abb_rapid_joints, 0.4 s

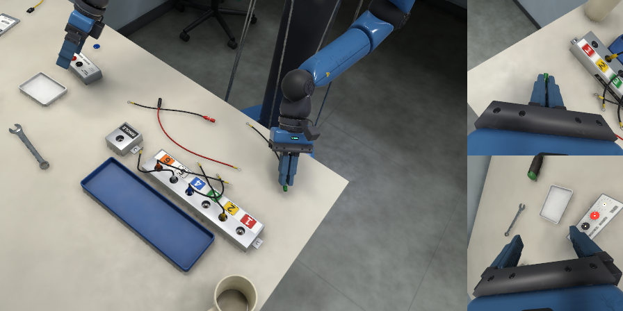R joints 22 -4 109 0 -69 -143, 503 -384 130, 54 -21 -82, -75 -56 -35, 94. L joints -14 -18 102 -34 -58 -116, 432 237 41, 56 35 -75, 59 -80 7, 8. Torso joints 750. Camera 905 326 779, -51 -26 -82, -56 83 9
T_ROB_R: MoveAbsJ [21.8,-4.3,108.6,0.1,-69.0,-143.2], vmax, fine, tool0;
T_ROB_R: g_MoveTo 94.0;
T_ROB_L: MoveAbsJ [-14.1,-18.3,102.2,-34.4,-57.7,-115.9], vmax, fine, tool0;
T_ROB_L: g_MoveTo 7.9;
Set_torso [750.5];

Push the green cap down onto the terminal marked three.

T_ROB_L: MoveAbsJ [-14.1,-16.6,109.9,-24.9,-63.2,-97.5], vmax, fine, tool0;
T_ROB_L: g_MoveTo 0.4;
